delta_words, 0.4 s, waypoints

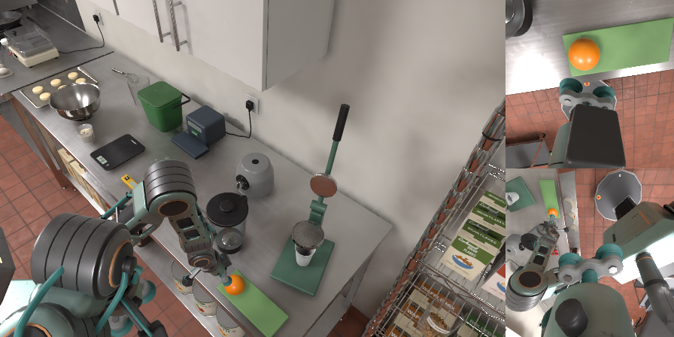R -166 477 203, -5 99 16, -49 12 -86, 40. L -93 1049 553, 31 94 12, 39 -1 -92, 40. Camera 1181, 0 71 70, 100 0 0

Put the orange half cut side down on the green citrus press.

R left 1 away 1 L left 1 down 30 near 8 cw 3
